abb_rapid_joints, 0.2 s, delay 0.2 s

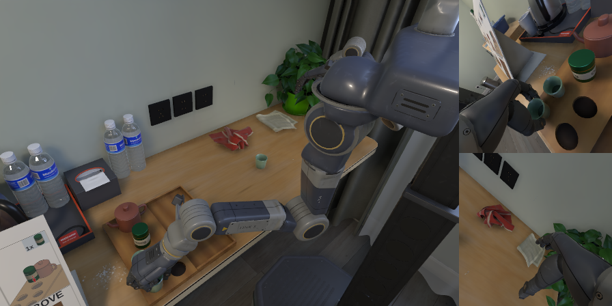R joints 82 43 -66 129 44 -97 17, 394 -294 984, 0 0 -100, 100 0 0, 96, tips 15 -12 123, 21 106 124, 4 106 125, -13 107 122, -28 104 102. L joints 2 4 61 103 -2 -68 -3, 289 538 796, 0 0 -100, -50 -87 0, 37, tips 15 -19 124, 24 -71 125, 6 -72 125, -10 -42 56, -22 -41 51. Torso joints 586. Base. Camera -76 690 1472, 53 -59 -61, -72 -69 4
T_ROB_R: MoveAbsJ [82.4,43.3,-66.4,128.8,44.0,-97.3,17.4], vmax, fine, tool0;
T_ROB_R: g_MoveTo 96.0;
T_ROB_R: Set_thumb [15.0,-12.0,123.1];
T_ROB_R: Set_index [21.1,105.6,124.2];
T_ROB_R: Set_middle [3.9,106.3,125.3];
T_ROB_R: Set_ring [-12.5,106.7,121.6];
T_ROB_R: Set_little [-28.2,104.3,102.2];
T_ROB_L: MoveAbsJ [1.8,4.2,60.7,103.0,-1.6,-68.3,-3.3], vmax, fine, tool0;
T_ROB_L: g_MoveTo 37.3;
T_ROB_L: Set_thumb [14.8,-19.2,124.2];
T_ROB_L: Set_index [23.8,-71.3,125.1];
T_ROB_L: Set_middle [5.9,-71.7,124.9];
T_ROB_L: Set_ring [-10.5,-42.5,56.0];
T_ROB_L: Set_little [-22.2,-41.5,50.8];
Set_torso [585.7];
Set_base [0.0,0.0,0.0];

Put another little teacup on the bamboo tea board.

T_ROB_L: MoveAbsJ [1.8,4.2,60.7,102.9,-1.6,-68.3,-3.4], vmax, fine, tool0;
T_ROB_L: g_MoveTo 44.5;
T_ROB_L: Set_thumb [15.1,-14.8,124.4];
T_ROB_L: Set_index [23.5,-75.4,125.2];
T_ROB_L: Set_middle [5.8,-75.6,125.1];
T_ROB_L: Set_ring [-10.7,-42.7,55.9];
T_ROB_L: Set_little [-21.7,-41.5,51.1];
Set_base [0.0,0.1,0.0];
